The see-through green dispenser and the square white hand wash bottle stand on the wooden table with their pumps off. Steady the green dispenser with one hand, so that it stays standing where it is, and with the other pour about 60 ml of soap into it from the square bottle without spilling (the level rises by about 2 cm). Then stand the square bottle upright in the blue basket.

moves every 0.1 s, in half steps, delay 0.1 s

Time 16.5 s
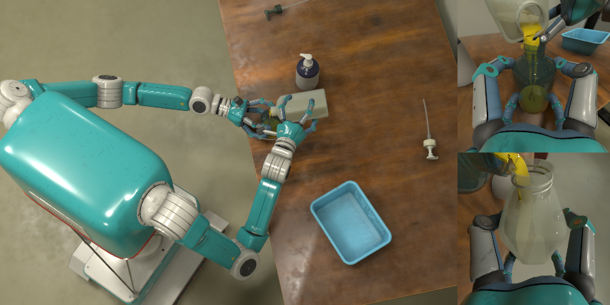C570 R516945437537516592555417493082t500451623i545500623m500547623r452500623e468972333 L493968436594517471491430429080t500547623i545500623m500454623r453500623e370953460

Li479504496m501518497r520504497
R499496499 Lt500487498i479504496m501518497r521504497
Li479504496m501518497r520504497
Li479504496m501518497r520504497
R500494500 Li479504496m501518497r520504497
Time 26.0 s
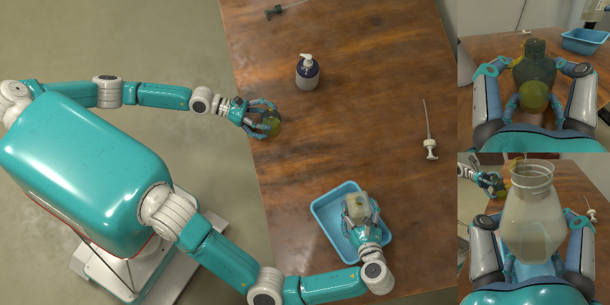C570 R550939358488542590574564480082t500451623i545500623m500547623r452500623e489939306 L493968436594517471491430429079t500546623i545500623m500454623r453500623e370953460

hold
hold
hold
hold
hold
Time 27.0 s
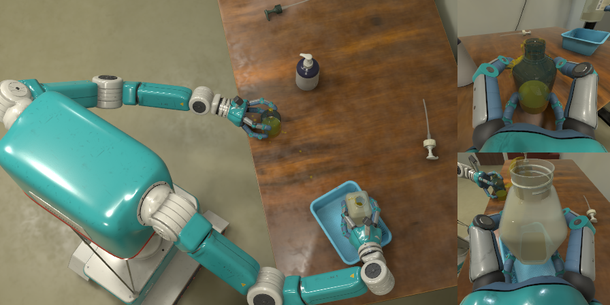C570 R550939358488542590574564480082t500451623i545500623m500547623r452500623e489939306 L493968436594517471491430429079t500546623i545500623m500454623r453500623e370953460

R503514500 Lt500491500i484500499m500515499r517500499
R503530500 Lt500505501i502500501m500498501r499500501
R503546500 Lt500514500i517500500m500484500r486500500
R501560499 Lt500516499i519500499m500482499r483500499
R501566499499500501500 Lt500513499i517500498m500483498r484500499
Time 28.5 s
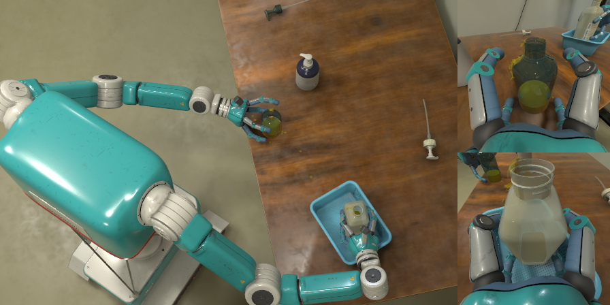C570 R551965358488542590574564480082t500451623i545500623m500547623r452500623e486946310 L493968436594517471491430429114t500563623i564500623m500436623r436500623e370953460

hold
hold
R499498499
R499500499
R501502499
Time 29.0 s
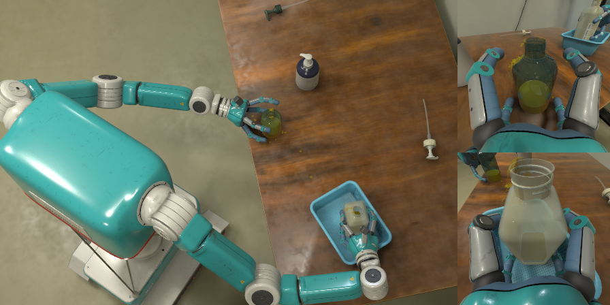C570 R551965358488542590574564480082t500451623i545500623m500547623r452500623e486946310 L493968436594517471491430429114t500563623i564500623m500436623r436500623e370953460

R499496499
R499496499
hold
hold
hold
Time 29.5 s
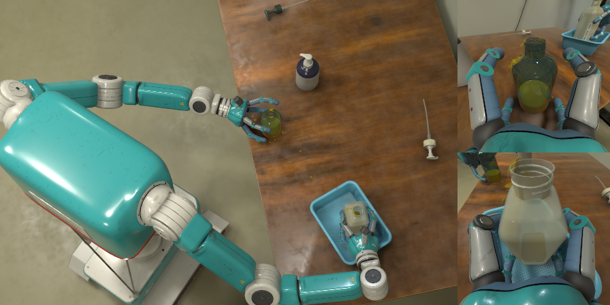C570 R551965358488542590574564480082t500451623i545500623m500547623r452500623e486946310 L493968436594517471491430429114t500563623i564500623m500436623r436500623e370953460

hold
hold
hold
hold
Rt500513499i481500497m500481497r520500497
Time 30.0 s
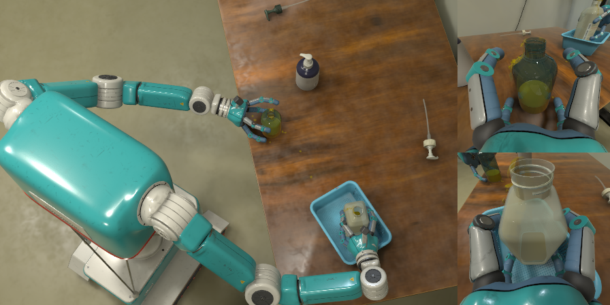C570 R551965358488542590574564480082t500451623i545500623m500547623r452500623e486946310 L493968436594517471491430429114t500563623i564500623m500436623r436500623e370953460

R500498500t500505500i493500500m500492500r508500500
Rt500499500i501500500m500501500r499500500
Rt500498500i502500500m500502500r498500500
Rt500497500i503500500m500503500r497500500
Rt500496500i503500500m500504500r496500500
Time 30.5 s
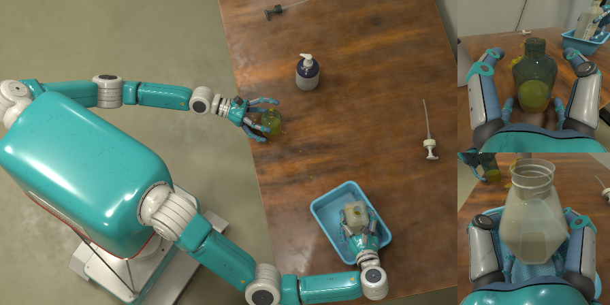C570 R551965358488542590574564480087t500449623i548500623m500549623r450500623e486946310 L493968436594517471491430429114t500563623i564500623m500436623r436500623e370953460

Rt500489500i513500500m500512500r489500500
Rt500492500m500510500
Ri508500500r494500500
hold
hold
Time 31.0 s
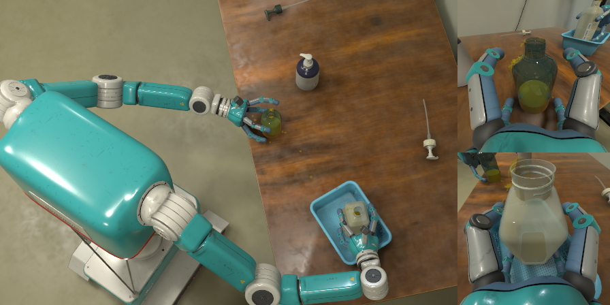C570 R551965358488542590574564480107t500440623i560500624m500560624r440500623e486946310 L493968436594517471491430429114t500563623i564500623m500436623r436500623e370953460

hold
hold
R500494497 L497496500
R500488494t500501500 L493496501
R500480489 L484494504
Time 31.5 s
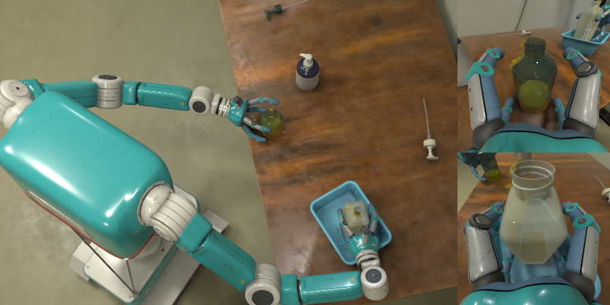C570 R551964358488542590574564480107t500440623i560500624m500560624r440500623e486946310 L493968436594517471491430429114t500563623i564500623m500436623r436500623e370953460

R500472486 L477492505
R500460480 L472490508
R502452473 L466486508
R499444465500504500500 L457480511
R496438459500508500500 L453476515
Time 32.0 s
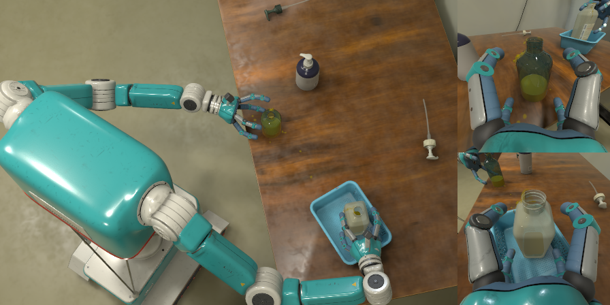C570 R552955352488542590574564479106t500441623i560500624m500560624r440500623e487942307 L485965438594517471491430429114t500563623i564500623m500436623r436500623e364959460

R488440453500514500500 L452470513
R482444453500520500500 L456468512
R482452456500522500500 L460470511
R482460462501520501500 L466472508
R486470471501516501500 L474476505
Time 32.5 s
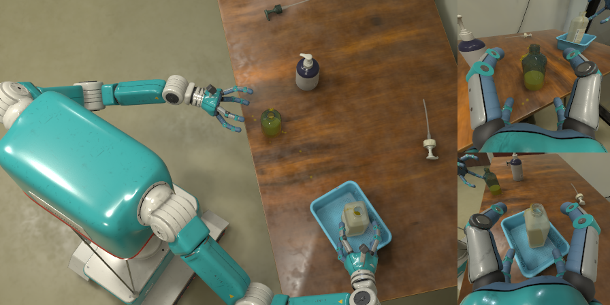C570 R549940340503543590569564467106t500441623i560500624m500560624r440500623e480939296 L473958442594517471491430429114t500563623i564500623m500436623r436500623e353965462

R489476477501512499500 L480482505
R493484484501508499500e487506493 L487486504
R496490490500506500500e493506498 L491490503
R497494494
L499496499
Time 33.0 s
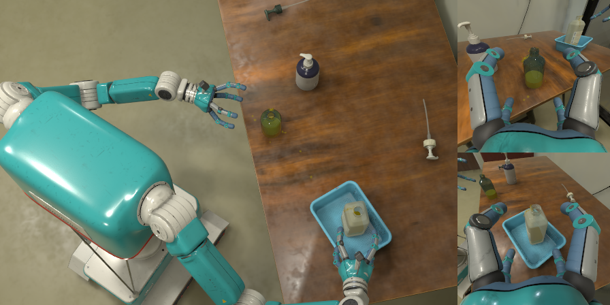C570 R547936335512542590566564461106t500441623i560500624m500560624r440500623e475940292 L469955443594517471491430429114t500563623i564500623m500436623r436500623e349966463

hold
hold
hold
hold
hold
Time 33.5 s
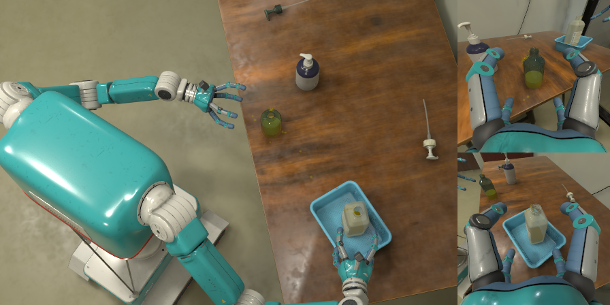C570 R547936335512542590566564461106t500441623i560500624m500560624r440500623e474940292 L469955443594517471491430429114t500563623i564500623m500436623r436500623e349966463

hold
hold
hold
hold
hold
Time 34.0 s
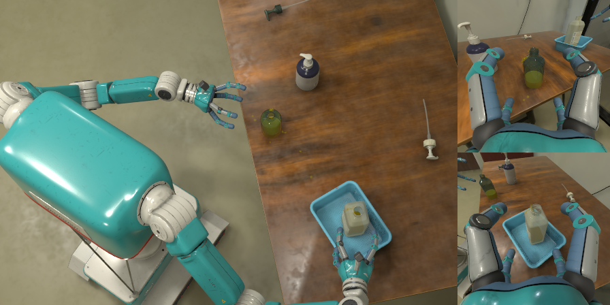C570 R547936335512542590566564461106t500441623i560500624m500560624r440500623e474940292 L469955443594517471491430429114t500563623i564500623m500436623r436500623e349966463

hold
hold
hold
hold
hold
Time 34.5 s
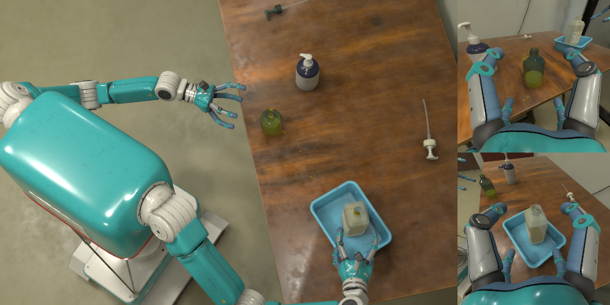C570 R547936335512542590566564461106t500441623i560500624m500560624r440500623e474940292 L469955443594517471491430429114t500563623i564500623m500436623r436500623e349966463

done
